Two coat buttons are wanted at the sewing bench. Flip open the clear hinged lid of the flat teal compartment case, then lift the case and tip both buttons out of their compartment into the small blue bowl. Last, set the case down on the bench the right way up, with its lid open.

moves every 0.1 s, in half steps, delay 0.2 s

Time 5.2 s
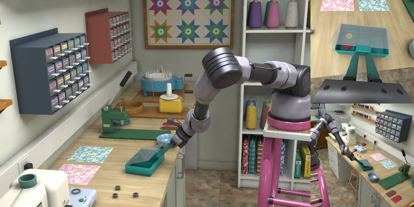C517 R497683652434571525535500594018e554565571

R466434515498502496500
R460440515496500492500
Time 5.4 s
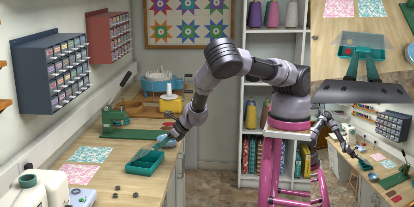C517 R493675653434571525535500594018e555557575

R457446517496500488500
R451452520494500486500
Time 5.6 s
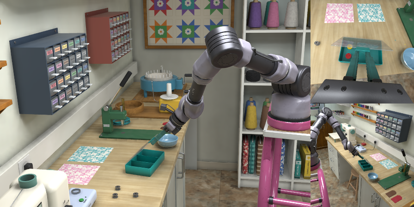C517 R489668655436573524536500593018e556548581

R447458522494500486500
R443472526494500486500e493436636
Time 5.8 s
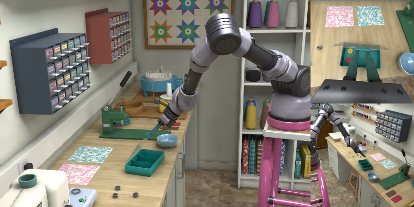C517 R484663657440576523535500594018e556538592

R441488524496500486500e487454651
R449496522496500488500e487474637
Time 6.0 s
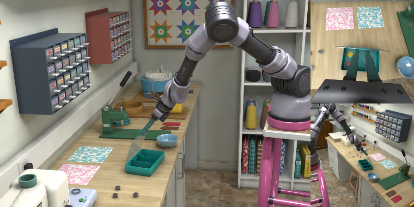C517 R478659659444580521535500594018e555531606

R462500515496500492500e490490612
R476502511e493500576
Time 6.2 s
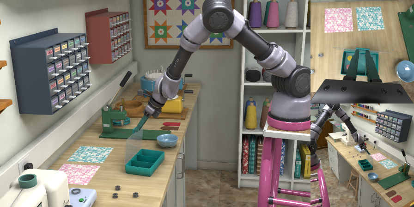C517 R471659662448583520536500593018e554528621

R486502506e493506540
R494502502e495506516
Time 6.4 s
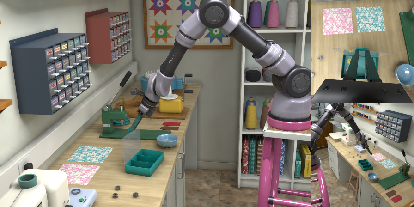C517 R467659663450585519536500593018e553528630

Re496504506
hold
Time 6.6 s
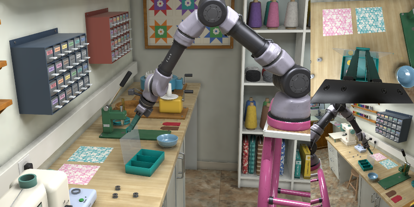C517 R465660664450585519536500593018e553528632

hold
hold
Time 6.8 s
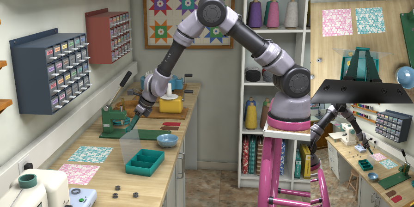C517 R465660664450585519536500593018e553528632

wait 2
R504498498
hold
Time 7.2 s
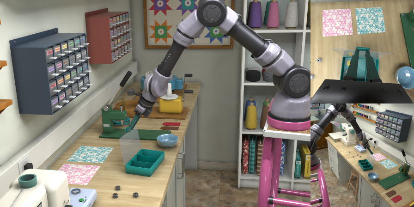C517 R465660664450585519536500593018e553528632

hold
hold
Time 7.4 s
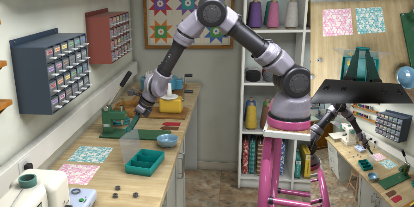C517 R465660664450585519536500593018e553528631

R518516503e489514468
R534536507e480530437
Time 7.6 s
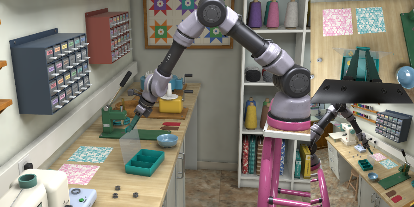C517 R465660664450585519536500593018e553528631

R544550507e475544423
R548554512500500500500e474554427
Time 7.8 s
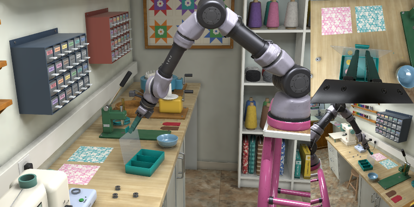C517 R469664664451585519536500593018e551531624

R544558511e472560439
R538560509e470562453
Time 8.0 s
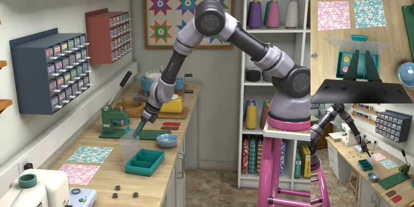C517 R474671665451585519536500593018e548537616

R526562505e471564463
R516562501e471566471
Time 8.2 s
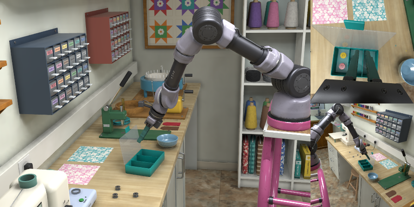C517 R478678666451585519536500593018e545544611

R508558502e473564479
R506552502e477558485
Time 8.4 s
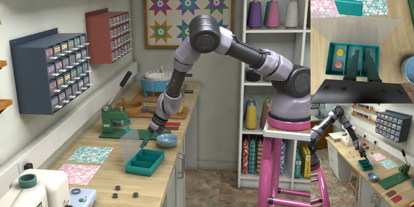C517 R480685666451585519536500593018e541551607

R504546500e482550489
R502538500e486540492
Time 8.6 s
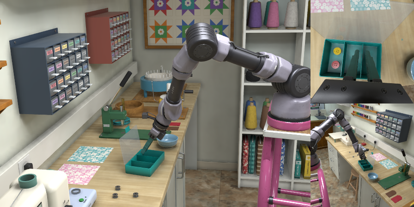C517 R480691667451585519536500593018e539557606

R502528500e490530496
R502518500
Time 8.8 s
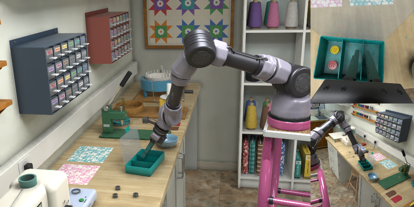C517 R480696667451585519536500593018e537562605

hold
hold
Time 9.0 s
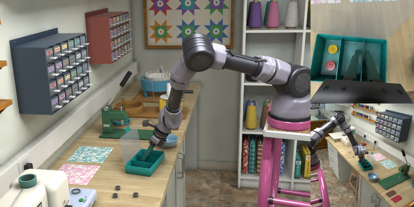C517 R480698666451585519536500593018e537565604

hold
hold
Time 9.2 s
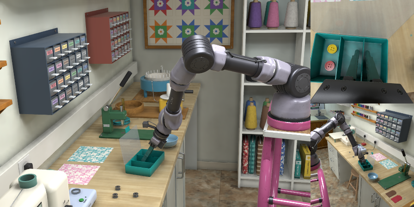C517 R480698667451585519536500593018e537565604

hold
R502498502
hold
R502496502
R502496502
hold
R502498500500500500482
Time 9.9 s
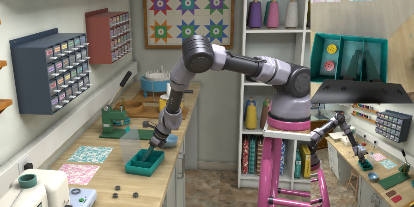C517 R480698667451585519536500593018e537565604

hold
hold
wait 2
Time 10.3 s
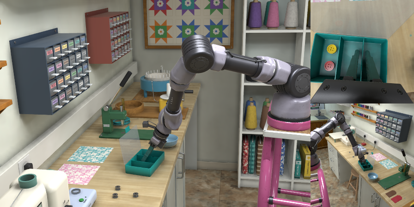C517 R480698667451585519536500593018e536565604

hold
R502494502
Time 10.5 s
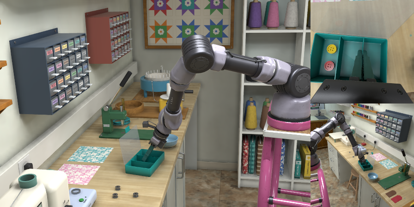C517 R480698667451585519536500593001e536565604

R502484502
R502470504502500500500
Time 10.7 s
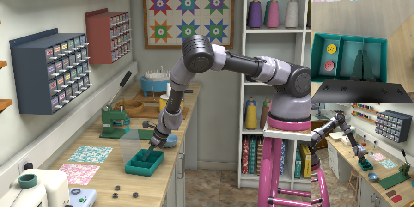C517 R480698667451585519536500593002e537565605

R506454510506500500500
R509440516512500500500
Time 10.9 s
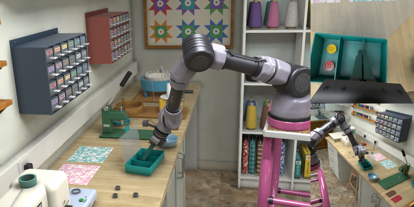C517 R480696667451585519535499593002e537562605

R513430526516500499500
R517428533520502499500
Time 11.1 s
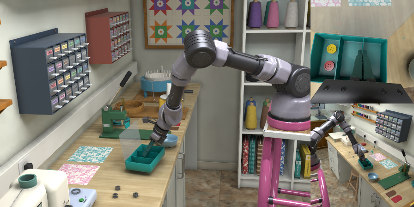C517 R481690669451584523535495593002e540558602

R517434539520502499500
R517448533518500497500
